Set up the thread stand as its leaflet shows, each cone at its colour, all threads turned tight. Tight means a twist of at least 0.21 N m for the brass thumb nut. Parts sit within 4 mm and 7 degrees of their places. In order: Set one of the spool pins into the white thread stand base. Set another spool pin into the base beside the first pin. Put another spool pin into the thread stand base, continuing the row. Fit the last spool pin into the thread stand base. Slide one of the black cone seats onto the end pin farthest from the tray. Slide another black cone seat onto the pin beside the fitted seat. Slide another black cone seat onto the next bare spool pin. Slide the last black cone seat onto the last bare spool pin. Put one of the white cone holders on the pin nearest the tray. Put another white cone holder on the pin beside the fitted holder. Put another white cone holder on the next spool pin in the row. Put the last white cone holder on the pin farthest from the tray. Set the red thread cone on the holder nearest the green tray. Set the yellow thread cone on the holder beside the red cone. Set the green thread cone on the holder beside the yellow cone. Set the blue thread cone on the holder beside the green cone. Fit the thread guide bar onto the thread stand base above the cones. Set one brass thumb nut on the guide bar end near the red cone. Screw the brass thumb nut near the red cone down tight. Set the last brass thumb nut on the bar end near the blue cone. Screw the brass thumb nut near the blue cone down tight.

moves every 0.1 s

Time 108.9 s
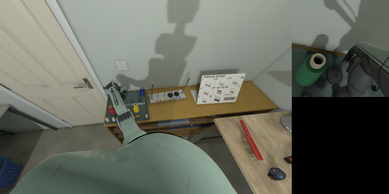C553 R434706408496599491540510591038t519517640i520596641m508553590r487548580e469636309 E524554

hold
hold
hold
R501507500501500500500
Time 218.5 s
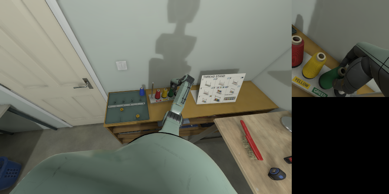C553 R564684414500600499480500598019t520529648i520581650m508554576r486551567e535636310 E524554

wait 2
Rt500508499i501492499
R500499500t500500501i500499500
R500498500t500499500i500501500
R500498500
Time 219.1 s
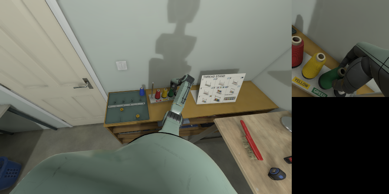C553 R564684414500600500480500598022t520527649i520583650m508554576r486551567e535636310 E524554

R500496500t500500499i500501499
R500494500t500499500i500501500
R500488499t500495500i499505500m500500501r500500501
R499481499t500492500i499509500m500499506r500498506
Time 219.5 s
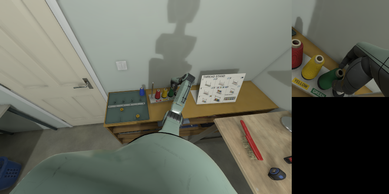C553 R564680414500600500480500598026t519525649i519586650m508554576r486551568e536636310 E524554

R496472501500499500500t500490500i500511500m500498509r501497508
R490466502500498499500m500498509r501497508
R477464504500497498500i500505500m500500507r501499506
R465466506501496498500t500498500i500502500m500500505r500500504
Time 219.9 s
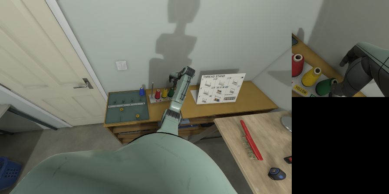C553 R556665415502600501476500597038t519517649i519596650m508552587r487548577e534635312 E524554

R457470508501495498500r500500503
R454474508500495498500m500500502
R453477508501495497500r500500501
R451478508501495497500
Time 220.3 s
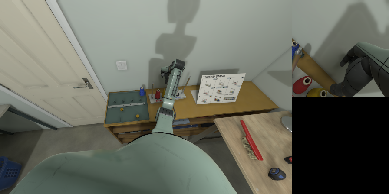C553 R536654419506600503469499595039t519516649i519596650m508552589r487548580e525634316 E524554

R450480507501494497500
R449483507501494497500
R449489505501494497500
R449495503501494497500
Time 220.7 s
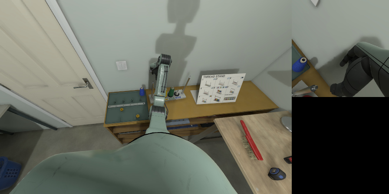C553 R513647421511599505460500592039t519516649i519596650m508552589r487548580e514633319 E524554

R452509500501494498500
R457523497501495498500
R463534496501496498500
R467540496501496498500
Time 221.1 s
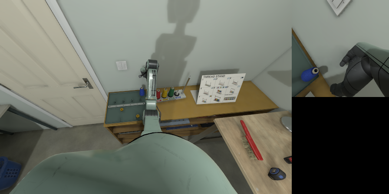C553 R495658420514599507454500589039t519516649i519596650m508552589r487548580e505638316 E524554

R473541497501497499500
R479539499501498499500
R486533501
R491528502
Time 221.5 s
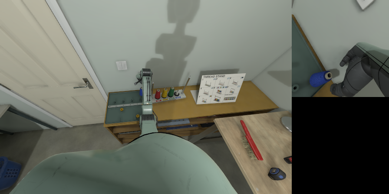C553 R487674420516598508452501587039t519516649i519596650m508552589r487548580e500643310 E524554

R496521501
R499515500
R500508500
hold
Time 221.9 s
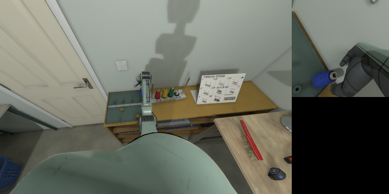C553 R486680421516598508452500588039t519516649i519596650m508552589r487548580e499644309 E524554

hold
R500510500t500502500i500498500
R500519500500500501500t500505500i500495500
R500522499
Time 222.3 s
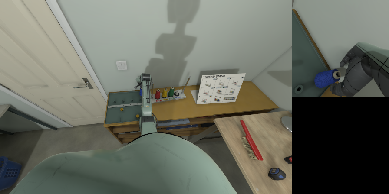C553 R486686421515599508452500588035t519519649i519593650m508552589r487548580e500645308 E524554

R501518500t500504500i500495500
R500513500t500504500i500495500
R500508500i500495500
R500505500t500504500i500495500
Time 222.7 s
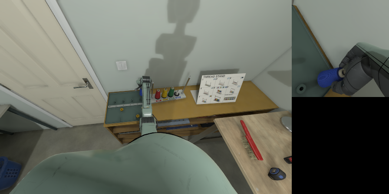C553 R486691421515599508452500588028t519523649i520588650m508552589r487548580e500646307 E524554

Rt500504500i500495500
Rt500504500i500495500
Rt500504500i500495500
Rt500504500i500495500
Rt500501500i500499500
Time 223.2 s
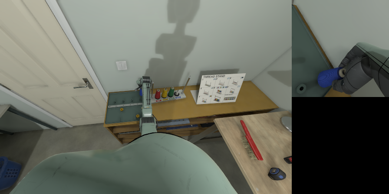C553 R486691421515599509452500588021t519527649i520583650m508552589r487548580e500646307 E524554

Rt501505499i501495499m500500499r500500499
Rt501511498i502489498m500500496r500500497
R500497500t501515496i502485496r500500496
R500493500m500500496
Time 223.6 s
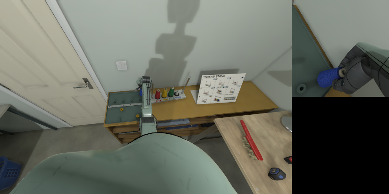C553 R486691421515599508452500588019t519528649i521581650m508552586r487548577e500646306 E524554

R500488500t501516497i502485496m500500496r500500496
R500484500m500500496
R500483500t502516497m500500496r500500497
R500484500m500500496r500501497
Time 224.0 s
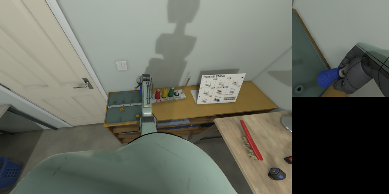C553 R486685421515599509452499588019t519528649i521581650m508552582r487548573e500645307 E524554

R500488500
R500490500m500500497r500501497
Rm500501497r500501497
hold
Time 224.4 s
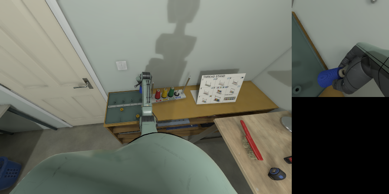C553 R486681421515599509452499588019t519528649i521581650m508553578r487550570e500644308 E524554

hold
Rm500501499r500502499
R501498499
R506491499
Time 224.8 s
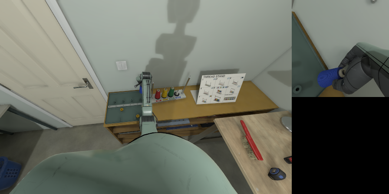C553 R486680420515599508452500587020t519528649i521581650m508554576r487552568e500644308 E524554

R513483498500501500500
R520473499500502500500
R526467500500503500500
R530463503500503500500
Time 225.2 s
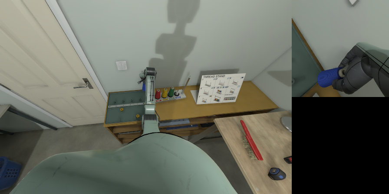C553 R496668420515599509455499589020t519528649i521581650m508554576r487552568e503643310 E524554

R534462505499504500500
R539466505499504500500
R543472505500504500500
R547479504500505500500
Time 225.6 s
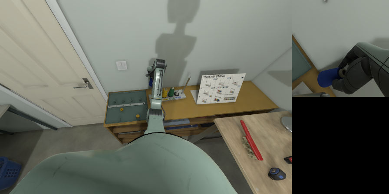C553 R514654422515599507460499592020t519528649i521581650m508554576r487552568e511637316 E524554

R549485503499506500500
R551490501499505500500
R551493499500505499500
R551494497501505499500
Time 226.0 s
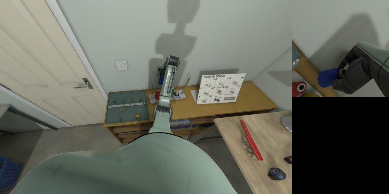C553 R537650423516599505468500595020t519528649i521581650m508554576r487552568e521633319 E524554

R551495496500505500500t503516497
R552497496500505500500
R552498495500505499500
R551501495500505499500
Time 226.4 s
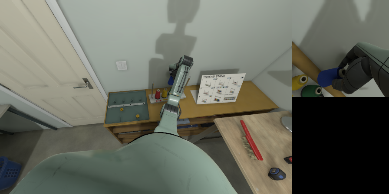C553 R560649421516599504475500597020t520528649i521581650m508554576r487552568e532629319 E524554

R549504495500504500500
R544511494500503500500
R536517494500503499500
R524522495
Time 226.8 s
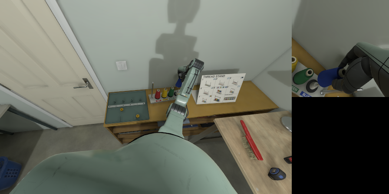C553 R578655418516599503480501598020t520528649i521581650m508554576r487552568e540626317 E524554

R514523496
R506520498
R501514499501500500500
R499506500
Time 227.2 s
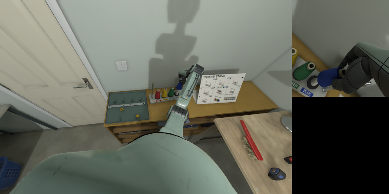C553 R581663417516599503480500598020t520528649i521581650m508554576r487552568e541628315 E524554

hold
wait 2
R500500500
hold
R500502500499500500500
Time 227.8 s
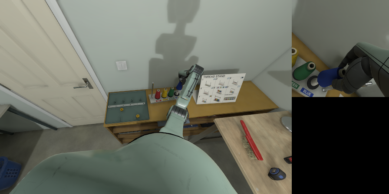C553 R581663418516599504480500598020t520528649i521581650m508554576r487552568e541628315 E524554

R500505500
R500506500499500499500
R500507500
R500510500
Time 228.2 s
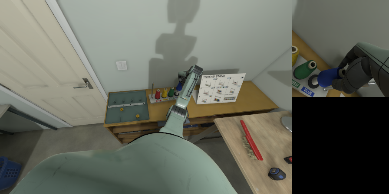C553 R581666418517599502480501598020t520528649i521581650m508554576r487552568e541628315 E524554

R500515500
R500520500
R500525499
R500525499
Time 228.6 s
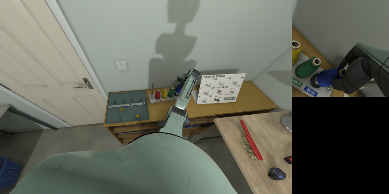C553 R581675418517599502480502598020t520528649i521581650m508554576r487552568e540630314 E524554

R500522500
R499517500
R499513500
R500508500
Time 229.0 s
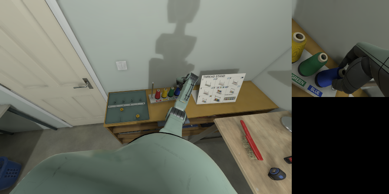C553 R581683418517599502480502598020t520528649i521581650m508554576r487552568e540631313 E524554

R500504500
hold
hold
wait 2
R499500499
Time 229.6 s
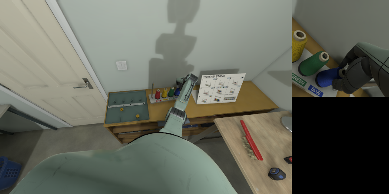C553 R581684418517599502480501598020t520528649i521581650m508554576r487552568e540631313 E524554

hold
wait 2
Rt501508499i501493499
R500499500t501500500i500499500
R500498500t500499500i500501500
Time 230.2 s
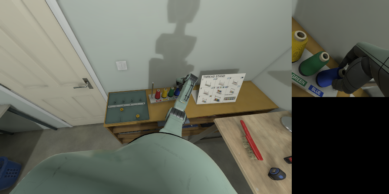C553 R580684418517599502480501598021t520528649i520581650m508554576r487552568e540631313 E524554

R500498500
R500497500t500499500i500501500
R500494500
R500490500t500495500i500505500m500500501r500500501
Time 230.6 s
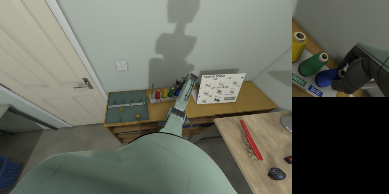C553 R580683418517599502480501598023t520526649i520583650m508554576r487552568e540631313 E524554

R500486500t499493500i499509500m500499506r500498505
R500480500t499491500i499512500m500499507r500497508
R499477499t499493500m500500507r500497508
R496481496500500501500i500505500m500500507r500499506
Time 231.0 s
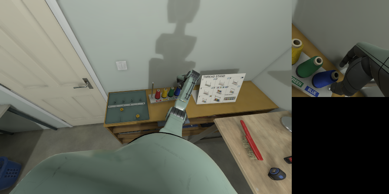C553 R580674417517598502480501598037t519518649i519594650m508553583r487549575e540630313 E524554

R492488494i500502500m500499506r500500504
R494495496m500499505r500500503
R498499499
hold
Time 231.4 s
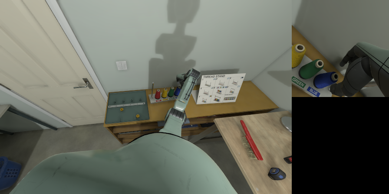C553 R578671416516599502480501598039t519516649i519596650m508552589r487549579e539632312 E524554

hold
hold
hold
Rt500497500i500505500
Rt500489501i500514501
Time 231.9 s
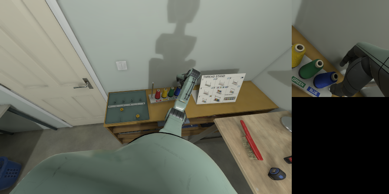C553 R578671416516599502480501598040t519515649i519597650m508552589r487549580e539632313 E524554

Rt500479500i500523500
Rt500477499i500523498
Rt500482497i500515497
hold
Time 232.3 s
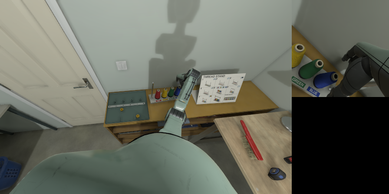C553 R578671416516599502480501598077t519491649i519622649m508552589r487549580e539632312 E524554

Rt500496499
hold
hold
hold
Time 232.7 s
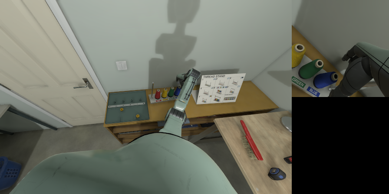C553 R578671416516599502480501598081t519487647i519622649m508552589r487549580e539632312 E524554

hold
R492499493t500502501i500498501
R482499486t500505501i500494501
R472499479500501501500t500508501i500491501
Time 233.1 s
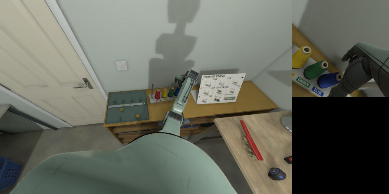C553 R573671412516599503480501598076t519489648i519618650m508552589r487549580e536636310 E524554

R466498474t500510501i500490500
R460498471499500502500t500510501i500490500
R458498470499501502500i500490499
R457498469499501502500t500505499i500490496
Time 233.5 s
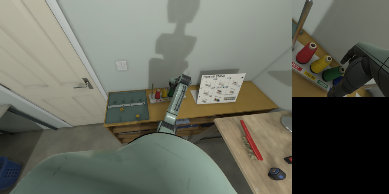C553 R555670399514599503482500598058t519502650i519605650m508552589r487549580e527647299 E524554

R456500469499501502500t500503498i500489490
R456504471499501503500t500506499i501490486
R456508472t500508499i502491484
R456511473499500503500t500509496i502491490
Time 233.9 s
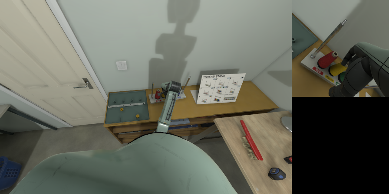C553 R536672386512599502483500599043t519509648i521590633m508552589r487549580e516656286 E524554

R455513474499501503500t501510489i501496495
R454513478499501503500t502511483i501497499
R452513483499501503500t502510484i500497500
R451514491499501503500t501510490
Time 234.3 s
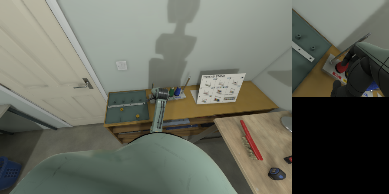C553 R515678377508600501485500599027t522522631i522586631m508552589r487549580e508662274 E524554

R449514498t499500501i500498499
R449514503500501502500t500501501i501495498m500500498r500500498
R449514504500501503500t500498499i500499500m500500501r500500501
R450513505500501503500t501503497m500500501r500500501
